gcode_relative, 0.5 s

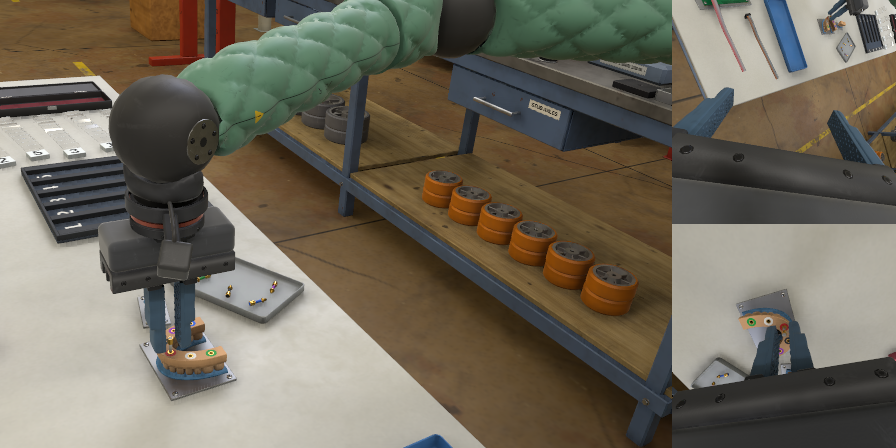R 963 -515 849, 0 0 -100, 97 -23 0, 13. L 799 32 1055, 26 -69 -68, -65 -64 40, 110. Camera 1231 -39 1255, -63 -63 -45, -73 67 9

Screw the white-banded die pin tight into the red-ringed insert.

T1 G91 G1 X0.8 Y0.6 Z0.0 A0.1 B0.0 C59.8 S13.1
